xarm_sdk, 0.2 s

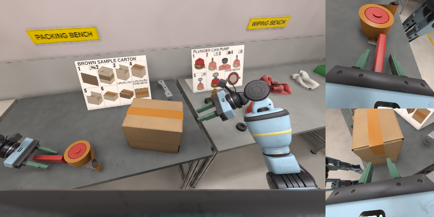R 451 -159 197, 7 75 -65, 100 -10 0, 39. L 333 512 28, -3 -80 -60, -100 2 2, 55. Base. Head 0 45. Camera 91 0 595, 71 0 -71, 0 -100 0
right.set_servo_cartesian([451.0, -159.1, 197.4, -179.7, -49.2, 84.3])
right.set_gripper_position(301)
left.set_servo_cartesian([333.2, 511.6, 28.3, 177.8, -52.9, -89.3])
left.set_gripper_position(424)
base.move(0.0, 0.0, 0.0)
head.move(0.0, 45.0)

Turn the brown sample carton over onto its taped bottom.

right.set_servo_cartesian([450.8, -159.2, 197.6, -179.7, -49.3, 84.3])
left.set_servo_cartesian([335.3, 521.3, 80.0, 177.9, -52.9, -89.3])
head.move(0.0, 44.9)
